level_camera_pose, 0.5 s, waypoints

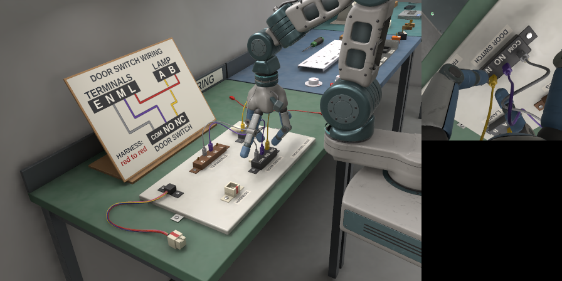R 115 531 987, 1 100 0, -82 1 58, 22, tips 0 -20 157, 123 0 139, 0 20 158, -123 0 139. Base. Camera 601, -4 47 88, 100 8 0
R529633497501600500418501558022t500500500i500500500m500500500r500500500 B500500500

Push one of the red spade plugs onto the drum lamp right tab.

R531630500501600500419501559020
